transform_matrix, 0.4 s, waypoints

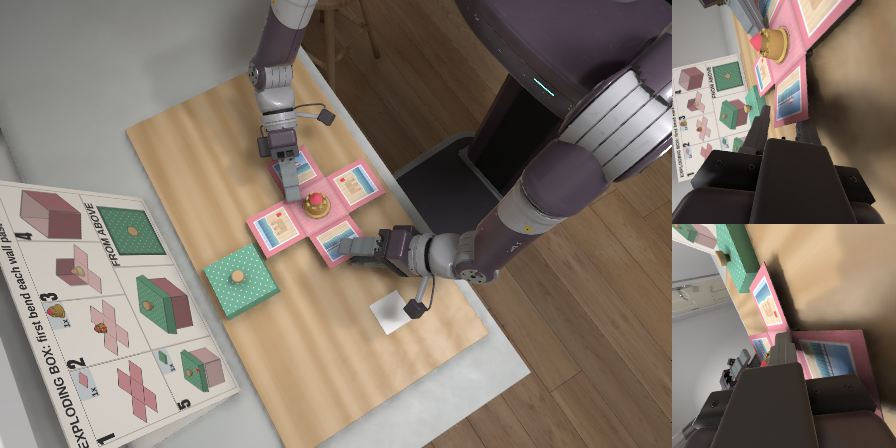R 545 -80 820, 33 76 -56, -22 -51 -83, 0. L 521 83 840, 56 -62 -55, -36 42 -84, 39. Base. Camera 678 255 1622, -19 -28 -94, -82 57 0
right matrix: 0.916 -0.222 0.334 0.545 -0.401 -0.514 0.758 -0.080 0.003 -0.828 -0.560 0.820; gripper: 0.000
left matrix: -0.750 -0.358 0.556 0.521 -0.662 0.417 -0.623 0.083 -0.009 -0.835 -0.550 0.840; gripper: 0.039
base: 0.000 0.000 0.000

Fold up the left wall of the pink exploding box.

right matrix: 0.915 -0.229 0.331 0.544 -0.402 -0.525 0.750 -0.079 0.002 -0.820 -0.573 0.814
left matrix: -0.754 -0.359 0.551 0.520 -0.657 0.409 -0.633 0.051 0.002 -0.839 -0.544 0.888; gripper: 0.038
